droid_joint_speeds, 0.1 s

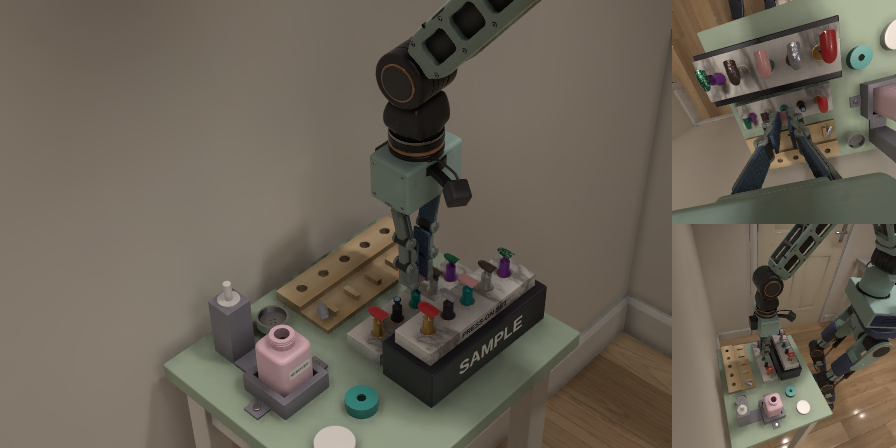R joints -30 45 -6 96 7 40 4, 504 226 80, -1 0 -100, -28 96 0, 13. Torso joints 401. Base. Camera -366 782 990, 69 -36 -63, -49 -87 -4

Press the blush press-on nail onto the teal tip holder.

[-0.03, 0.09, -0.02, -0.09, -0.01, 0.03, 0.04, 0.95, 0.000, 0.000, 0.000, 0.00]
